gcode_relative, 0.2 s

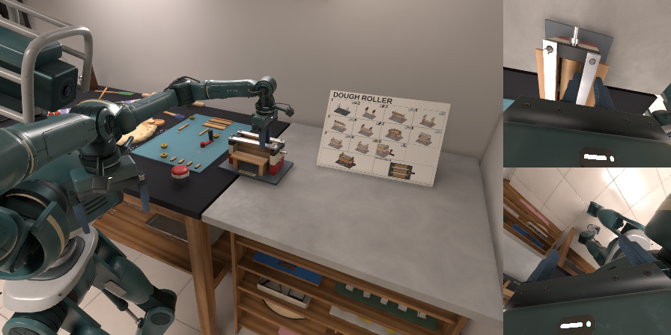R 199 -120 1133, 0 -1 -100, -84 -54 1, 110. L 538 391 1034, 0 1 -100, -49 -87 -1, 27. Base. Camera 469 -648 1573, 2 85 -52, 100 -2 0

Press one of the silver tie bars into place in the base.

T2 G91 G1 X0.2 Y0.6 Z0.0
